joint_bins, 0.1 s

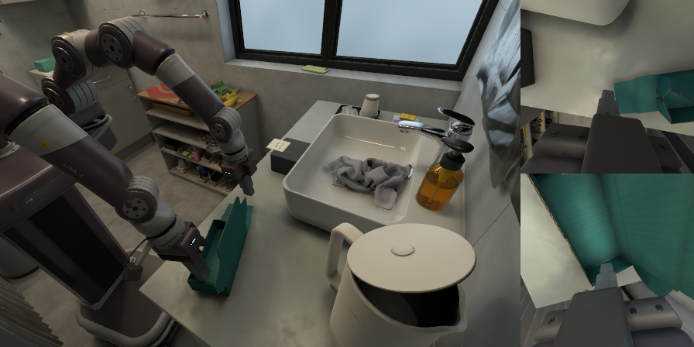R joints -13 57 -4 96 -27 13 -50, 578 -89 59, 35 -2 -94, 94 -2 35, 0. L joints -2 50 19 69 -2 34 -10, 585 178 57, 16 1 -99, -23 -97 -5, 0. Torso joints 703. Base. Camera 816 -294 559, -28 71 -64, 95 31 -7

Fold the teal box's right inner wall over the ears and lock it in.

128 128 128 128 128 128 128 0 128 128 128 128 127 128 133 0 128 128 128 128
